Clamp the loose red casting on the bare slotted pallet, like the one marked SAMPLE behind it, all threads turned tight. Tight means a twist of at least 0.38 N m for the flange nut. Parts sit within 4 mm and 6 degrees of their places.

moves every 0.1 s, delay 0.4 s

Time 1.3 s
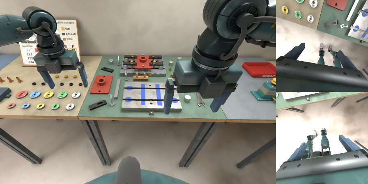C544 R532567304500600500600501507110e606524296 L437582343500600500600500506110e388529286

hold
B503499500
B511498498
B523495496
B535493494
B545490493
B553488492
B559487491
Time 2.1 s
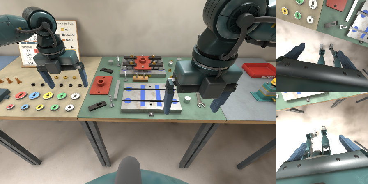C544 R532567304500600500600500507110e606524296 L437582344500600500600500506110e388529285

B564486490
B565486490
B565486490
B563486490
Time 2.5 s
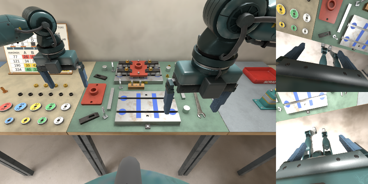C544 R532567304500600500600500507110e605524294 L437582344500600500600500506110e387529282

B559487491
B552489492
B544491493
B534492495
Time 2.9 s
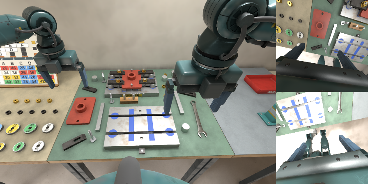C544 R532567304500600499600500507110e605524293 L437582343500600500600500506110e387529282

B524495496
B512497498
hold
hold
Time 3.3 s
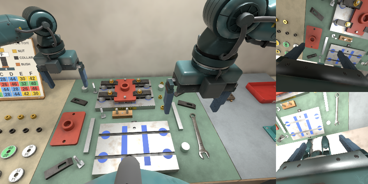C544 R532568304500600499600501507110e605523294 L437582343500600499600500506110e388529283

hold
hold
hold
hold
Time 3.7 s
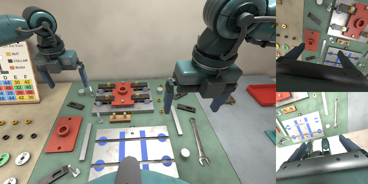C544 R532567304500600499600501507110e606524296 L437582343500600499600500506110e388529286

L500501499
L502511494
L504522488
L506533482
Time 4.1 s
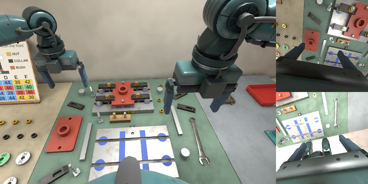C544 R532567304500600499600500507110e606524296 L437582343500600500600500506110e388529286

L508539478
L509543476
L509543476
L508542477500499499500
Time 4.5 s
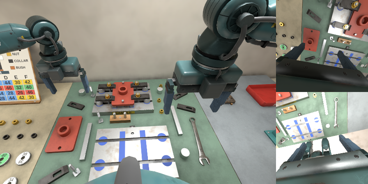C544 R532567304500600499600501507110e606524296 L438588340500600500600500506110e387531285

L508543476
L509543476e500515499
L509541477500500500460
L507534481500500500460
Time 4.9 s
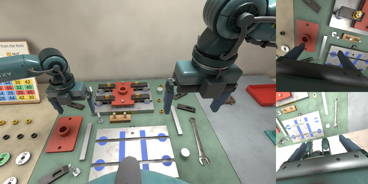C544 R532567304499600499600501507110e606524296 L442606330500600500600500506110e384538283

L505526486500500500460
L503514492500500499460
L501504497500500499460
L499500500499500500460
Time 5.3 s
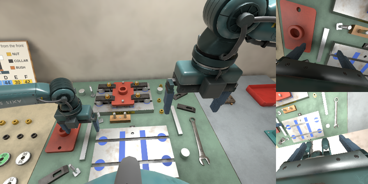C544 R532567304500600499600501507110e606524296 L446624320500600500600500507100e384545282

L499500500499500500468
L500499500500500500500
hold
hold
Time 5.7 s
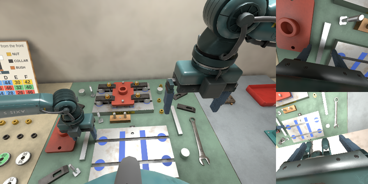C544 R532567304500600500600501507110e606524296 L447629317501600500600499507064e384549282

hold
L500508501501500501500
L500515501
L500516500
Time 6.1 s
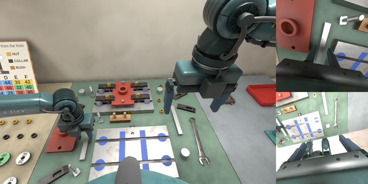C544 R532567304500600500600501507110e606524296 L447629317501600499600499507036e384549282

L499512500
L499507500
hold
hold
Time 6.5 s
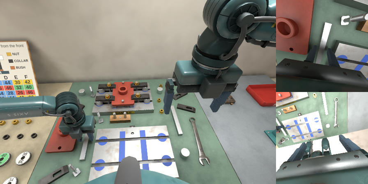C544 R532567304500600499600501507110e606524296 L447633317500600500600500507036e385550282

L500500500500500501472
hold
hold
hold
hold
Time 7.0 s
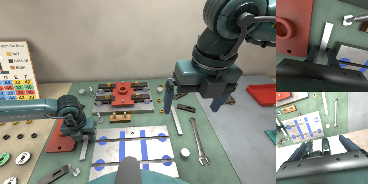C544 R532567304500600500600501507110e606524296 L446635318500600500600500507036e385552282

hold
hold
hold
L500489500
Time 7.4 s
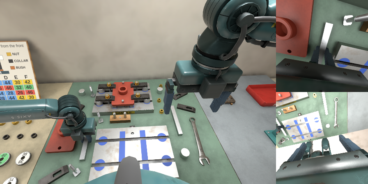C544 R532567304500600499600501507110e606524296 L446635318499600500600501507018e385552283

L502477500
L510466498
L520462494
L534468489e513487516
L545478485e524493524
L551488482e532500528
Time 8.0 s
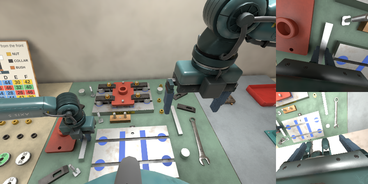C544 R532567304500600499600500507110e606523296 L447631317499600500600501507018e385550282

L553495482500500499500e537504528
L552504483e541509526
L547512484e541512522
L532518489
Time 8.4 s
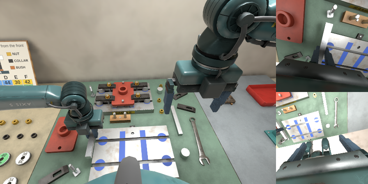C544 R532567304500600499600500507110e606523296 L459619313499600500600501507018e390545289

L516521494
L505517498
L500512499
L499505501
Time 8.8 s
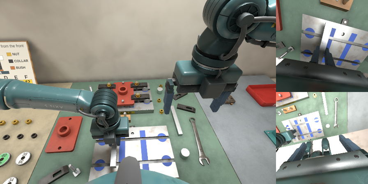C544 R531567304500600500600500507110e606524296 L481620306499600500600501507018e407549300

hold
hold
hold
L500499500
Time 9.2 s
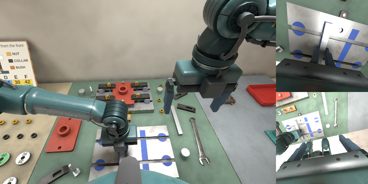C544 R532567304500600499600500507110e606523296 L485627304500600500600500507018e412553301

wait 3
R503512507 L500500500500500500513
R505525515 L500499500500500500540
R508536523 L500490500500500500540
R509542528 L498480501500500500537
